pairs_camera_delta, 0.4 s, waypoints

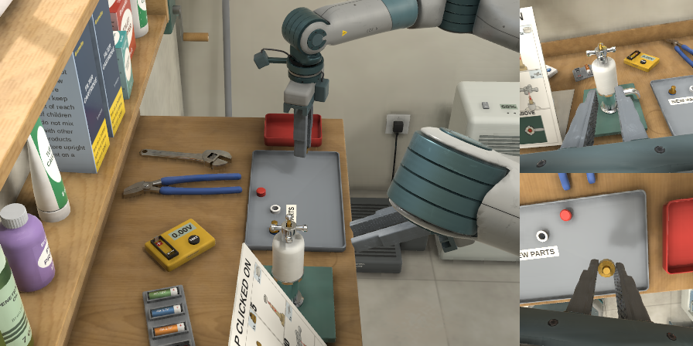R 87 -55 1430, 1 79 62, 31 -59 74, 24. L 157 98 1099, -90 31 30, 4 -63 78, 26. Base. Camera 1775, -1 -78 -62

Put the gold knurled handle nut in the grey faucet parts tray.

R: position x=+5 y=+14 z=+56 rotation rx=+0.5 ry=+2.9 rz=+2.3 grip=-24 | L: position x=+0 y=+0 z=+0 | base forward=+0 left=+0 turn_left=+0.0
